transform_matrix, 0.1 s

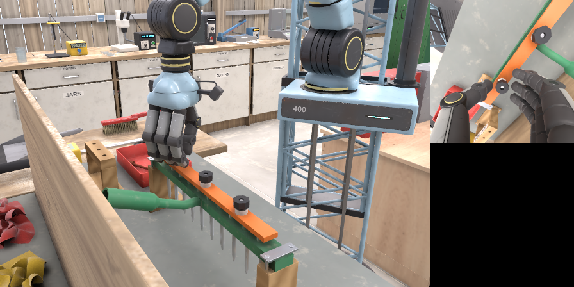R 529 -244 179, 1 0 -100, 100 -6 1, 38, tips 0 -32 176, 30 29 178, 0 30 178, -30 29 178. Camera 1210 144 495, -85 -38 -36, -40 92 -1
matrix: 0.064 0.998 0.007 0.529 0.998 -0.064 -0.004 -0.244 -0.004 0.008 -1.000 0.179; gripper: 0.038; thumb: 0.000 -0.032 0.176; index: 0.030 0.029 0.178; middle: 0.000 0.030 0.178; ring: -0.030 0.029 0.178

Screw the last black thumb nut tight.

matrix: -0.348 0.938 0.008 0.529 0.938 0.348 -0.001 -0.245 -0.004 0.008 -1.000 0.178; ring: -0.030 0.029 0.177
